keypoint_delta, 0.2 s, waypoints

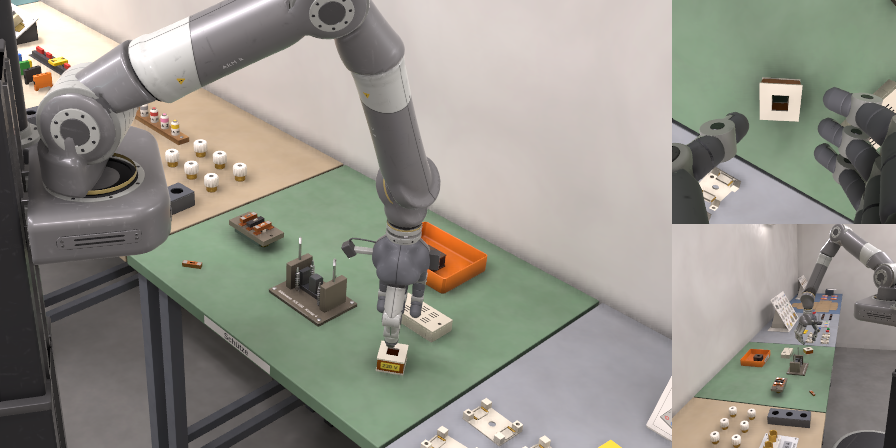R 150 1023 1364, 0 100 1, 20 -1 98, 65, tips 0 -45 176, 30 43 178, 0 43 178, -30 43 178. Base. Camera 1123, 2 52 85, 100 -4 0

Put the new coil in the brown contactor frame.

R500516499500499495502500504t500499500i500500501m500500500r500500500
